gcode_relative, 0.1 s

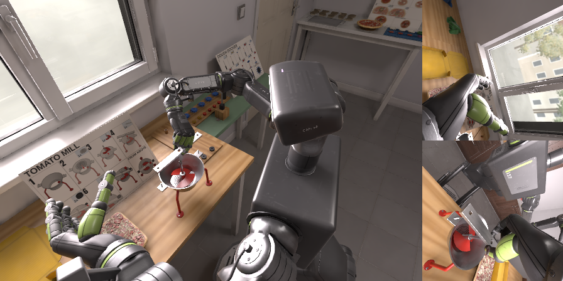R 418 -73 232, 15 46 -87, -95 31 -1, 10, tips 16 30 124, 16 66 125, 6 45 63, -10 42 56, -22 42 51. L 366 293 507, 65 -76 10, -73 -58 37, 96, tips 15 12 123, 21 -106 124, 4 -106 125, -13 -107 122, -28 -104 102. Base. Camera 63 401 841, 31 -64 -70, -92 -40 -3

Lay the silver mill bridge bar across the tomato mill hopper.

T1 G91 G1 X-2.8 Y4.7 Z-5.6 A-0.1 B0.0 C0.4 S0.0
T2 G91 G1 X-0.1 Y0.6 Z-0.1
